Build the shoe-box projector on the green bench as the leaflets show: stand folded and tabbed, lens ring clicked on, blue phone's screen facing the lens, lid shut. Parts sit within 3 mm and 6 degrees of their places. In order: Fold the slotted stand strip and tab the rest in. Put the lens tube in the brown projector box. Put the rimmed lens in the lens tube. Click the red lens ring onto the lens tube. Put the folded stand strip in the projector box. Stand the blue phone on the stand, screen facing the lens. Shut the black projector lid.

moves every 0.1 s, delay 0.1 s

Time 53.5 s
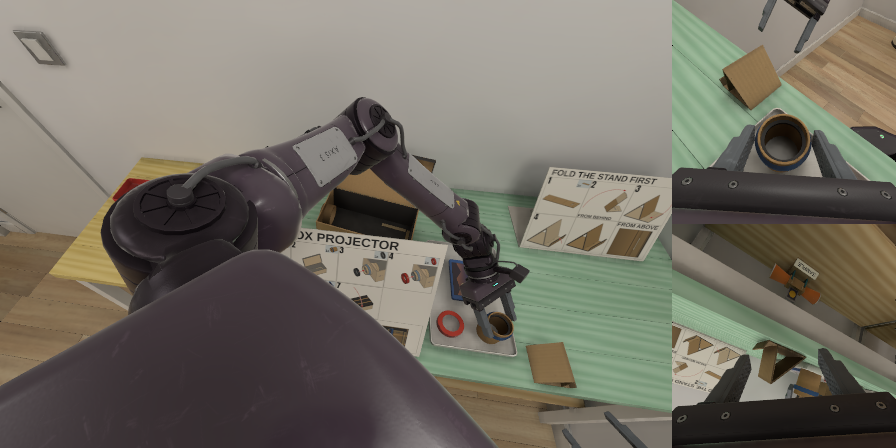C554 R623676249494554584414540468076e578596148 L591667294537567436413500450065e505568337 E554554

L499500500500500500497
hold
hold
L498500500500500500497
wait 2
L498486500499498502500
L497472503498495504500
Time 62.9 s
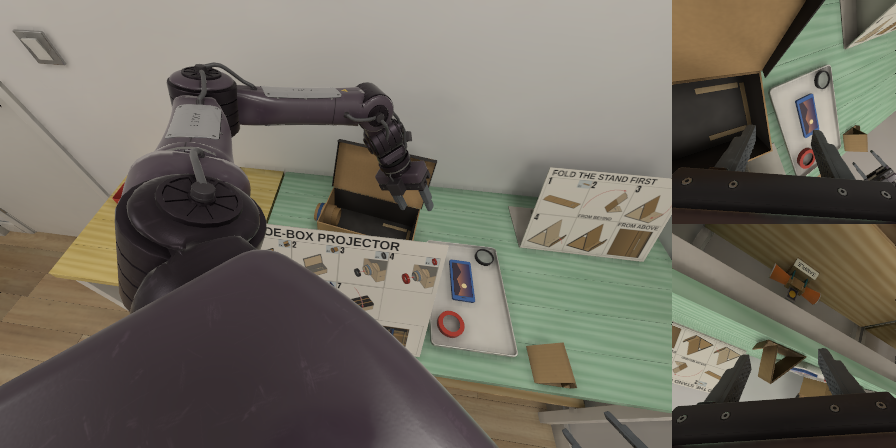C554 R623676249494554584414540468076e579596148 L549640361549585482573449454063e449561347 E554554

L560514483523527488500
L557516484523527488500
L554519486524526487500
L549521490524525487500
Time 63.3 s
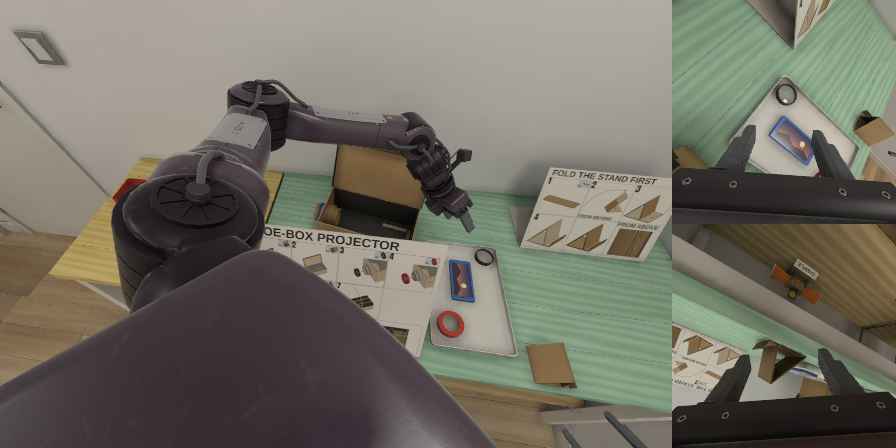C554 R623676249494554584414540468076e578596148 L579647352558580488531464412063e467568348 E554554

L542524493525524487500
L533527496520519489500
L522532498511510494500
L513526500505503497500
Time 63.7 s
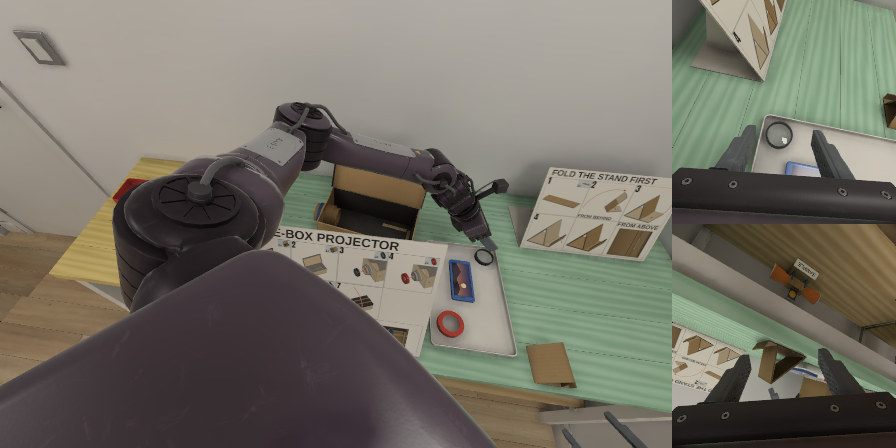C554 R623676249494554584414540468076e578596148 L599657348569572492493496400063e482575344 E554554

hold
L498502501500500499500
hold
hold
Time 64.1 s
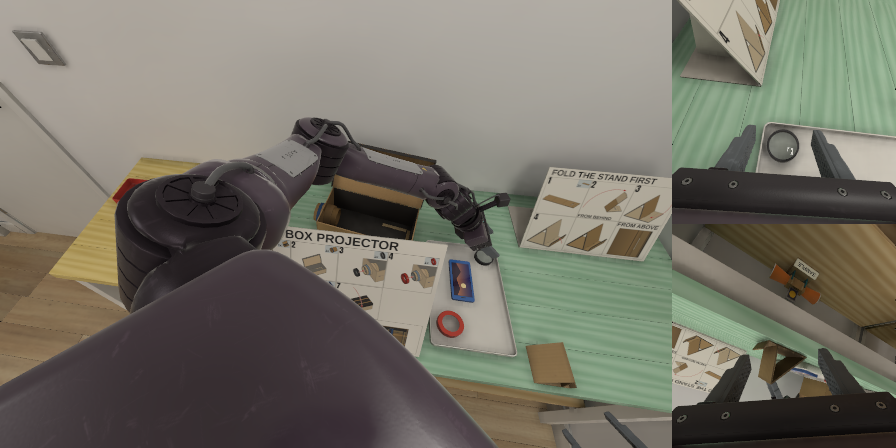C554 R623676249494554584414540468076e578596148 L603664348570571493489500401063e487578341 E554554

L501511499
L504522498
L504525497
L503523498
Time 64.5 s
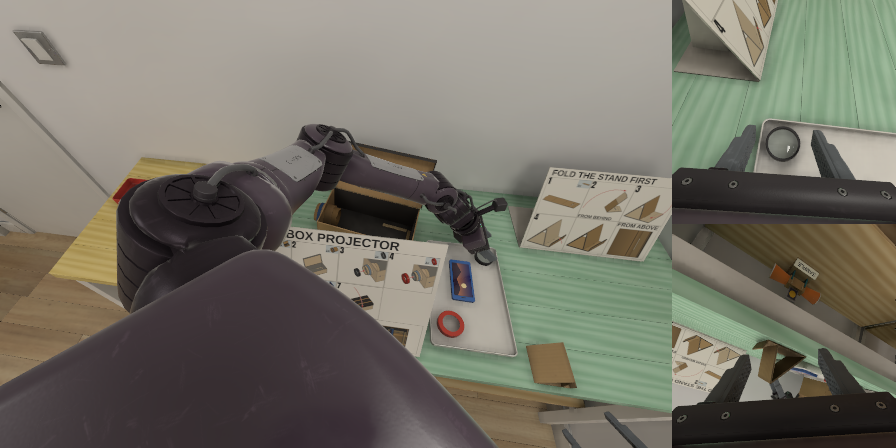C554 R623676249494554584414540468076e578596148 L604669348570571492489500401063e490581339 E554554

L501518499
L499511500
L498505500
hold
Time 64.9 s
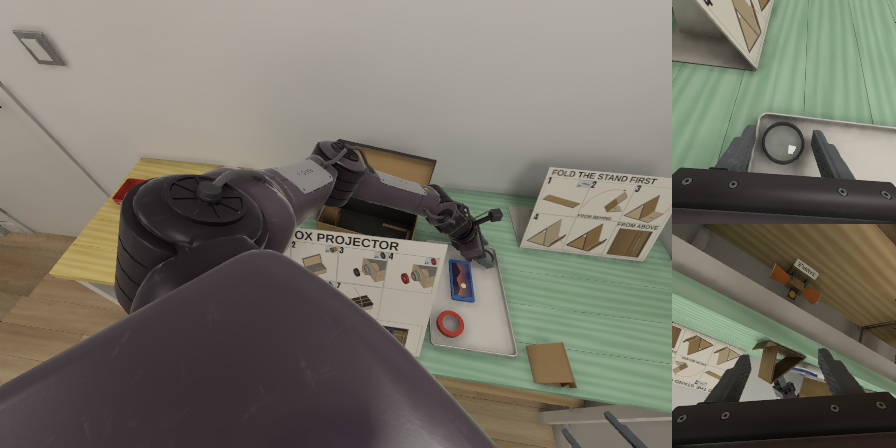C554 R623676249494554584414540468076e578596148 L605677347570570492489500401063e494585335 E554554

hold
L498503500499500501483
L499504500
hold
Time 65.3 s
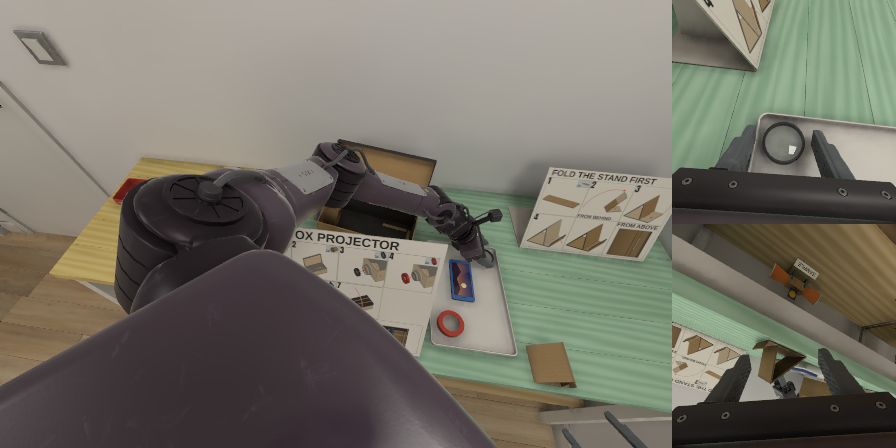C554 R623676249494554584414540468076e578596149 L605677348571570493489501401063e495586335 E554554

hold
hold
hold
hold
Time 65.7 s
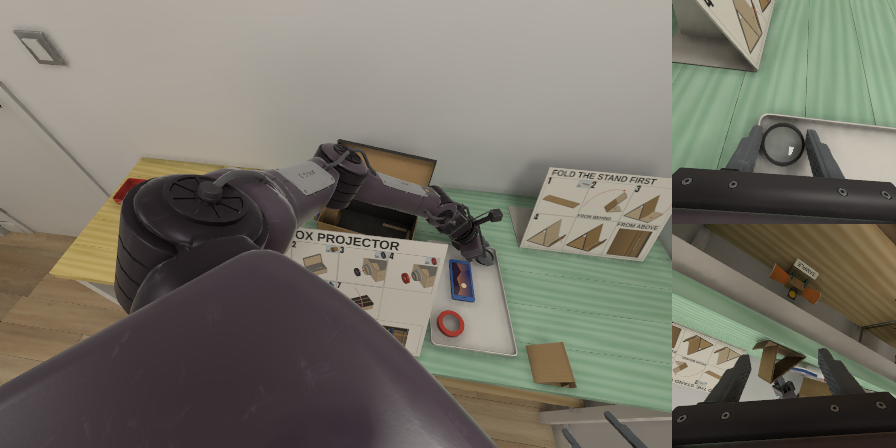C554 R623676249494554584414540468076e578596149 L606678348571570493489501401049e496586335 E554554

L497503499500500501496
hold
hold
L497503499499500501510
L497503499499500501506
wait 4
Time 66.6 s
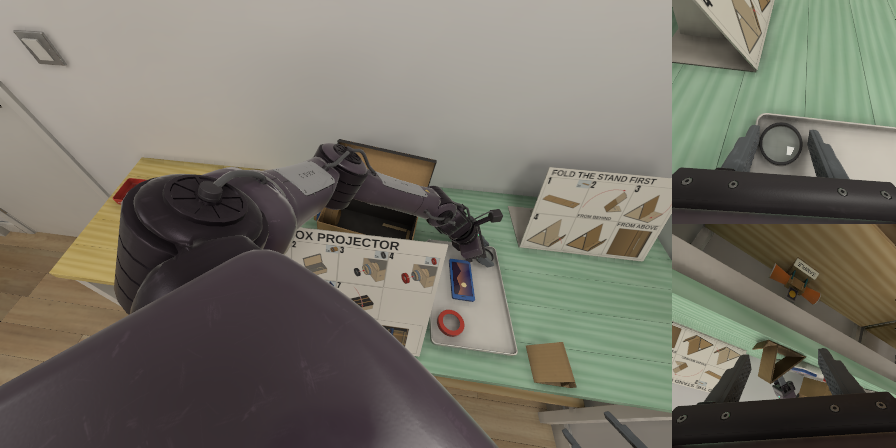C554 R623676249494554584414540468076e578596149 L606678348571570493489501401055e495586335 E554554

L497503500499500501491
hold
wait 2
L497503499499500502496
hold
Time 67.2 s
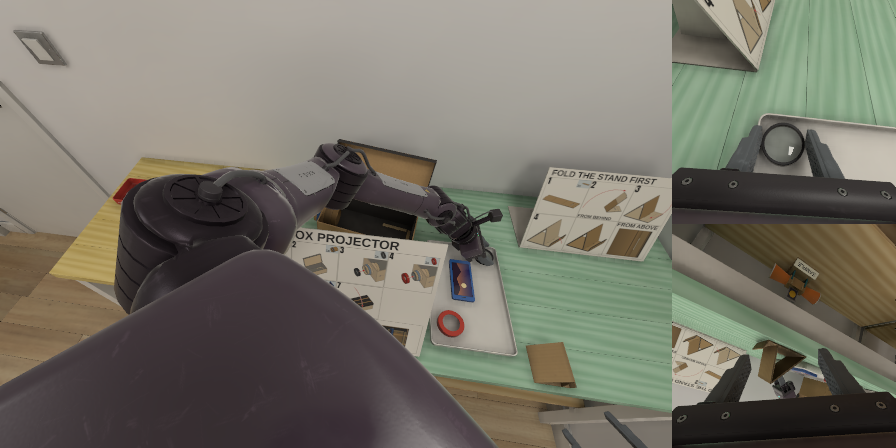C554 R623676249494554584414540468076e578596149 L606678348571570493489501401049e496586335 E554554

L497503498499500501500
hold
hold
L496488499498499501500
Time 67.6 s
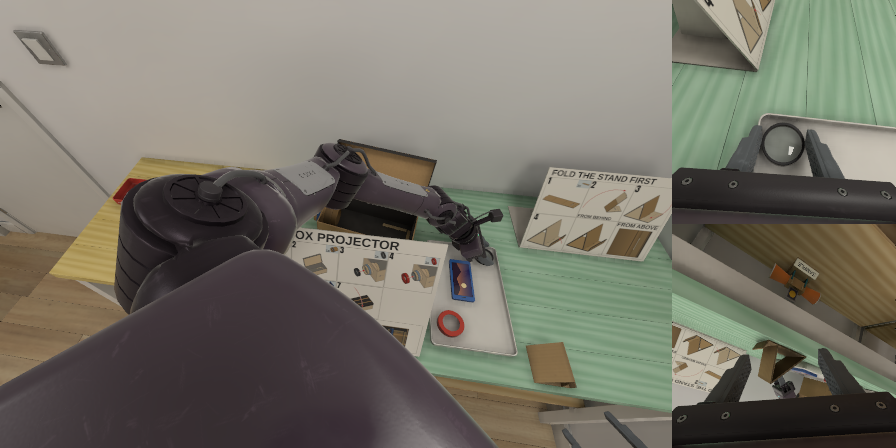C554 R623676249494554584414540468076e578596149 L606678348571570493489501401049e496586335 E554554

L493472500496497501500
L485458505489490500500
L472455507481483500500
L461456510476479500500
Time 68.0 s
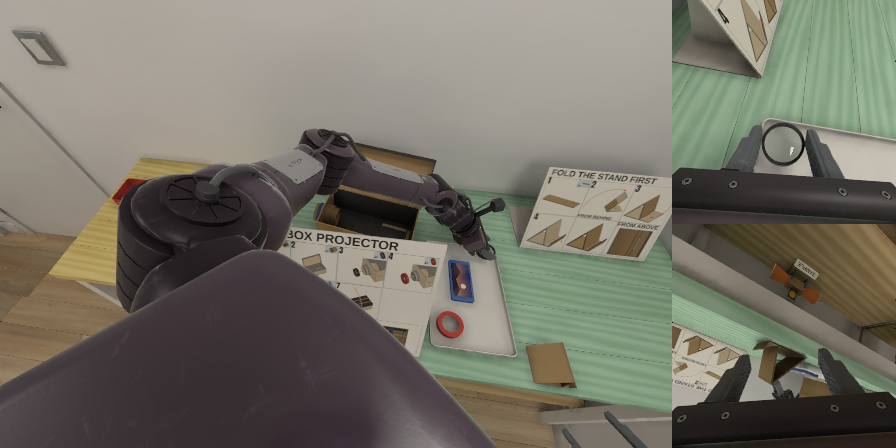C554 R623676249494554584414540468076e578596148 L602668348570571492497492400049e487581340 E554554

L453461512474478501500
L447467514474479502500
L445471515474480502500
L443475514475480502500
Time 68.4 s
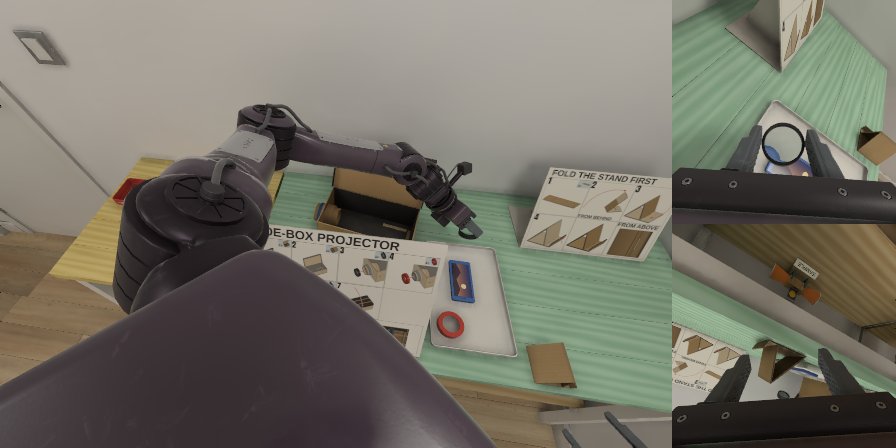C554 R623676249494554584414540468076e578596148 L583650354572569490529457414049e463574346 E554554

L441478514475480503500
L440482515475481503500
L440486515475481504500
L439490515475481504500
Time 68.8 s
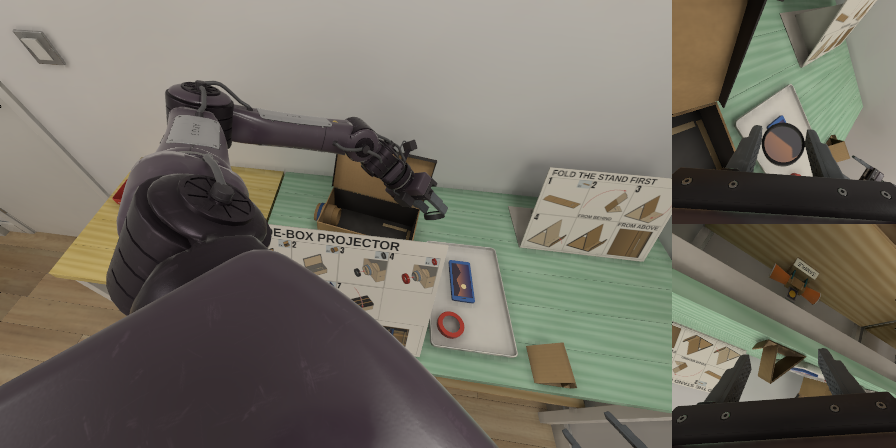C554 R623676249494554584414540468076e579596148 L557641361573567487553432449049e441564344 E554554

L439493516476482504500
L438497516476482505500
L439501515476482506500
L439505516476482507500
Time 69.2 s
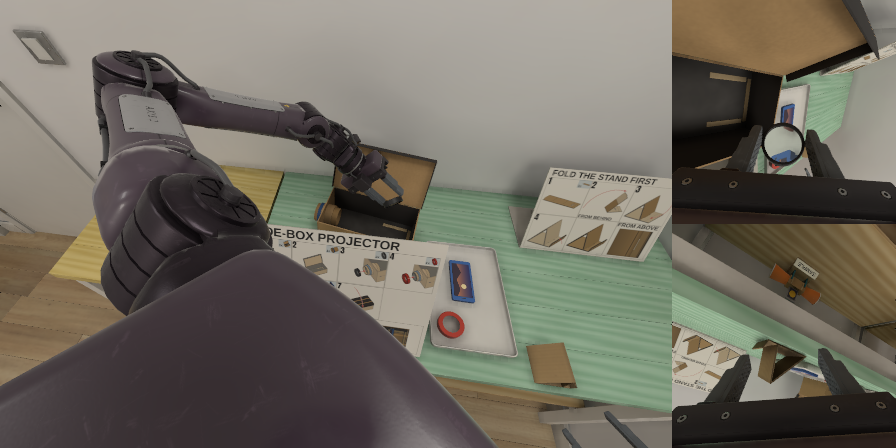C554 R623676249494554584414540468076e579596148 L530638368573567482567426494049e427551339 E554554

L440509516476482507500
L441513517476482507500
L442517516476483508500
L444521516476483509500
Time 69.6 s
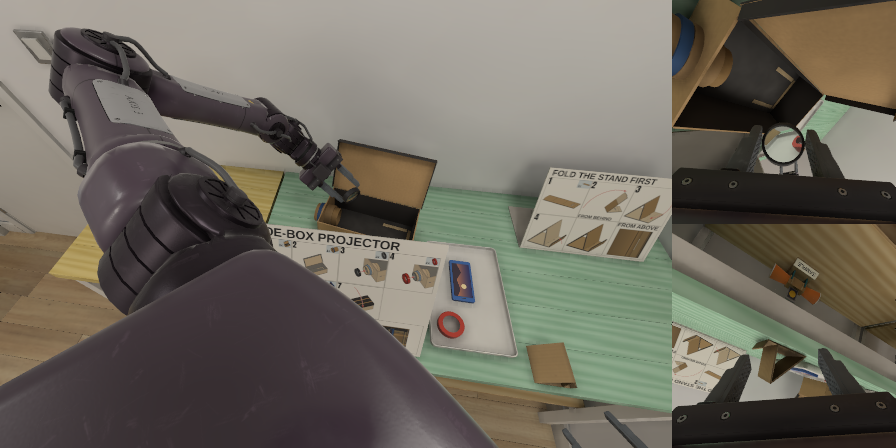C554 R623676249494554584414540468076e579596148 L507641375571567478570437534049e423545336 E554554

L445527516476482511500
L449532515476481512500
L453536514476481512500
L463538511477482512500e531544512
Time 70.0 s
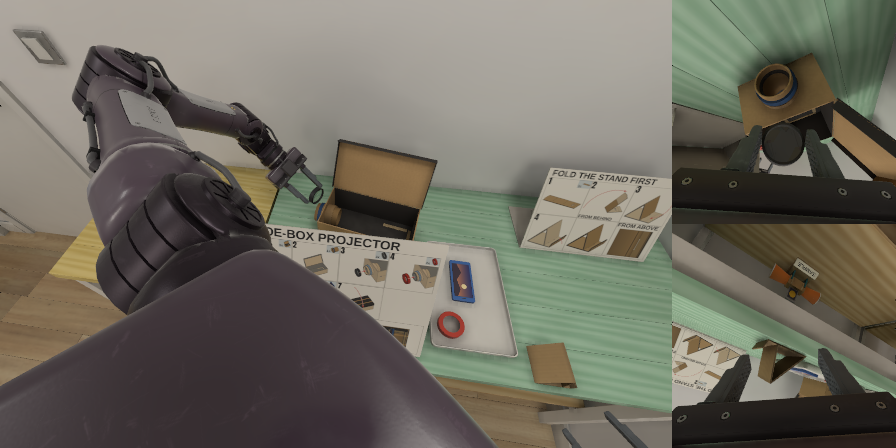C554 R624676249494554584414540468076e579596148 L479654384567568471560472575049e427553338 E554554

L474538509478483513500e536544509
L490531504482485512500e533537505
L508521497487489509500e524525502
L517513493493494506500
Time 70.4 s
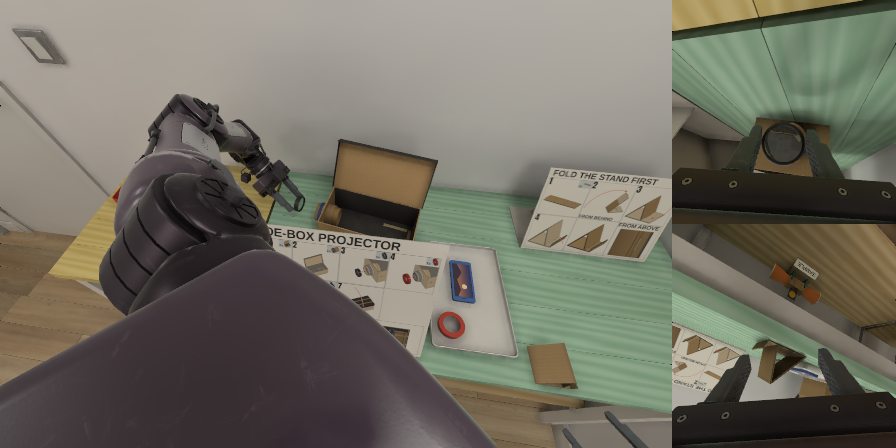C554 R624676249494554584414540468076e579596148 L467670388563569465539511591049e440571341 E554554

L521507492498498502500
L515503493
L507500496
hold
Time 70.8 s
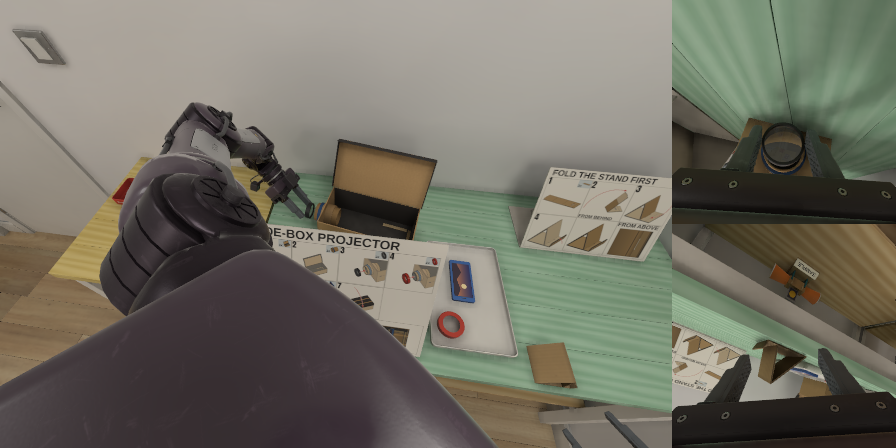C554 R623676249494554584414540468076e579596148 L475674385561570464533519592049e443573342 E554554

hold
hold
L505498499
L509497498501499500500
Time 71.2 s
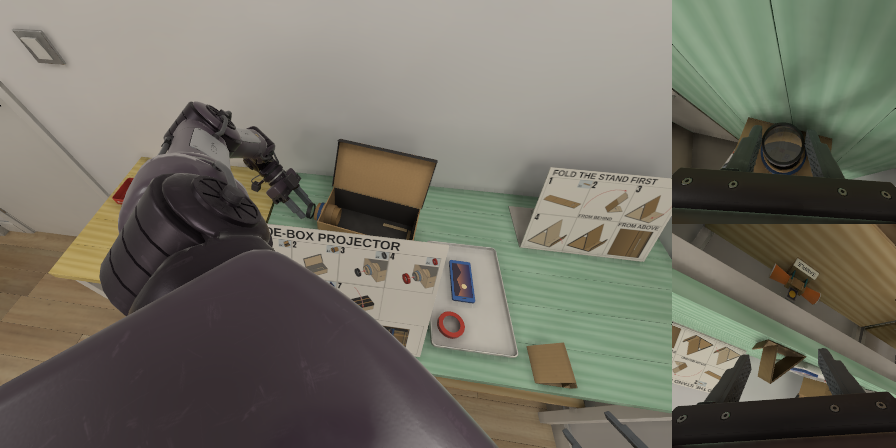C554 R623676249494554584414540468076e579596148 L476674385562570464533518592049e443573342 E554554

L509498497
L508499496
L508499496
L507498497
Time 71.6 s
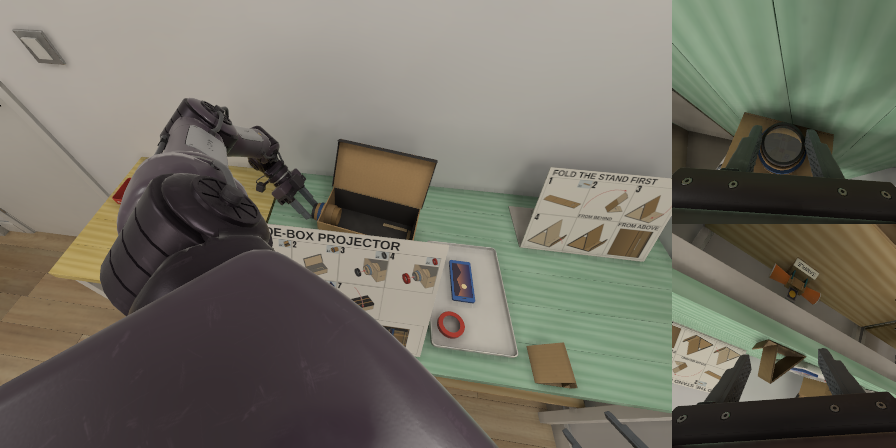C554 R623676249494554584414540468076e579596148 L480674385562570465532518593049e442571342 E554554

L505498497
hold
hold
L499499498500500500510
L499499498500500500503
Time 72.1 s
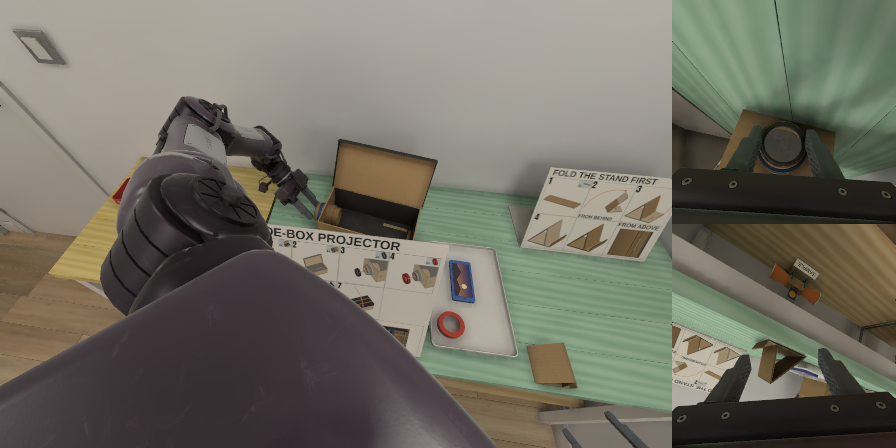C554 R623676249494554584414540468076e579596148 L481674384562570465532518593049e442570342 E554554

hold
hold
L499499499
hold
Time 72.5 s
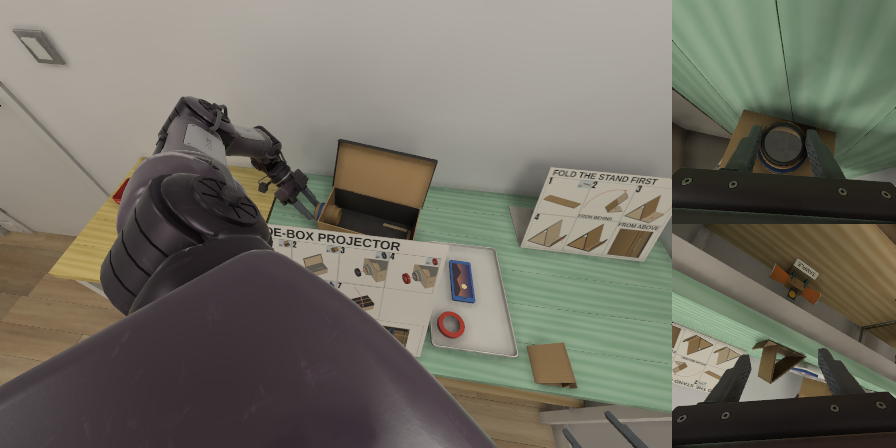C554 R623676249494554584414540468076e579596148 L481674384562570465532518593053e442570342 E554554

hold
L499499499
hold
L498499499
L497499500501500500490
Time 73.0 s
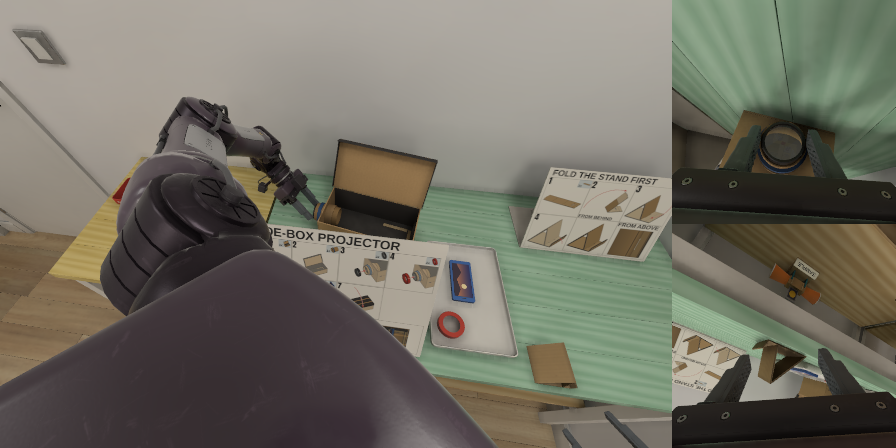C554 R623676249494554584414540468076e579596148 L481674384562570465532518593052e442571342 E554554

hold
L499499499500500500500
hold
hold
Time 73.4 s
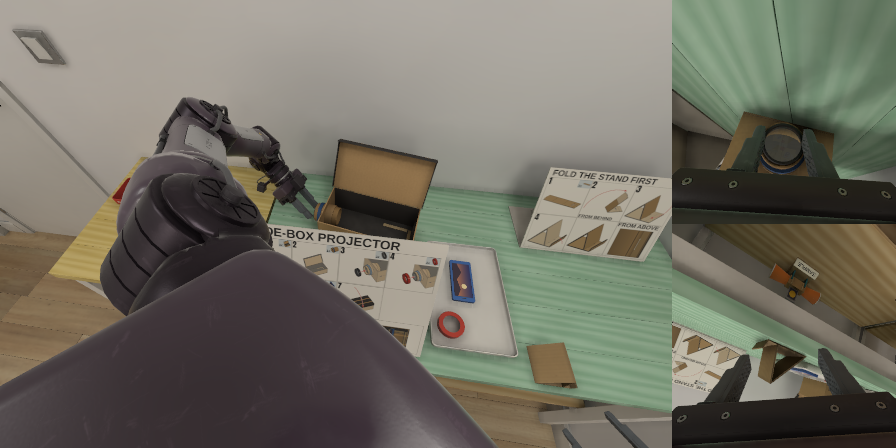C554 R623676249494554584414540468076e579596148 L480674385562571465532518593042e442571342 E554554

L502498498
L503498497
L501499498
L499499499
